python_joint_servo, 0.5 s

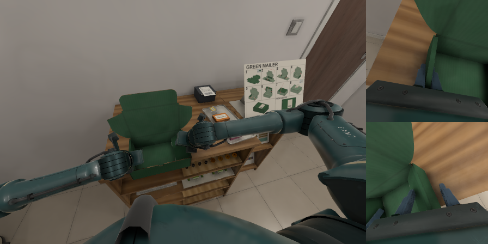R joints 74 45 -96 124 -142 72 -75, 449 -122 52, 54 11 -84, -21 -94 -26, 62. L joints 59 38 -87 121 22 -84 85, 456 104 29, 63 -1 -78, 0 -100 1, 9. Torso joints 364. Base. Head -15 42. Camera 110 -22 499, 72 -19 -67, -26 -97 0
right.servo_j([1.285, 0.791, -1.671, 2.171, -2.477, 1.263, -1.310])
right.gripper.move(0.062)
left.servo_j([1.024, 0.655, -1.515, 2.110, 0.380, -1.467, 1.491])
left.gripper.move(0.009)
torso.move(0.364)
base.move(0.000, 0.000, 0.000)
head.move(-0.261, 0.734)

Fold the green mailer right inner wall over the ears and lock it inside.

right.servo_j([1.331, 0.690, -1.769, 2.143, -2.631, 1.360, -1.488])
right.gripper.move(0.038)
left.servo_j([1.018, 0.662, -1.520, 2.114, 0.368, -1.455, 1.494])
left.gripper.move(0.008)
